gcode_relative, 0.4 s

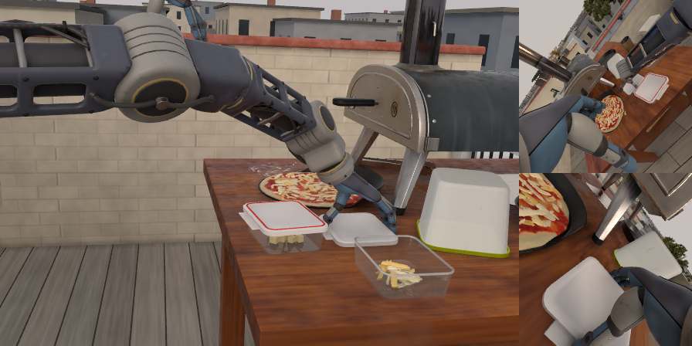R 907 162 5, 1 4 -100, 100 0 1, 81, tips 13 -21 97, 18 99 98, 3 99 99, -11 98 98. L 581 265 313, 0 0 -100, -100 0 0, 81, tips 13 10 103, 18 -89 104, 3 -89 105, -11 -90 102. Camera 559 -682 345, 19 95 -26, 98 -18 5

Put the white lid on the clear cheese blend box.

T1 G91 G1 X-0.1 Y0.2 Z4.9
T1 M100 (thumb) 0.0 -1.1 0.1
